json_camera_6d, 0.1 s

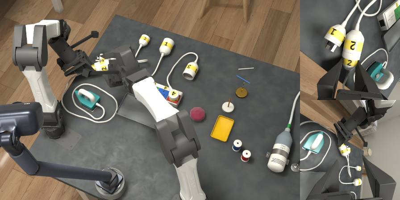R -162 -119 1410, -38 -29 88, -8 -94 -34, 68. L -225 -123 1601, 47 64 61, 23 58 -78, 36. Camera 1346, -5 -49 -87
{"right": {"position": [-0.162, -0.119, 1.410], "rotation": [-0.922, 0.200, -0.331, -0.081, -0.937, -0.340], "gripper": 0.068}, "left": {"position": [-0.225, -0.123, 1.601], "rotation": [0.855, -0.505, -0.121, 0.230, 0.577, -0.783], "gripper": 0.036}}

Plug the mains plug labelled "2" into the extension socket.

{"right": {"position": [-0.162, -0.118, 1.411], "rotation": [-0.922, 0.200, -0.331, -0.082, -0.938, -0.337], "gripper": 0.068}, "left": {"position": [-0.223, -0.124, 1.607], "rotation": [0.845, -0.518, -0.128, 0.237, 0.580, -0.780], "gripper": 0.026}}
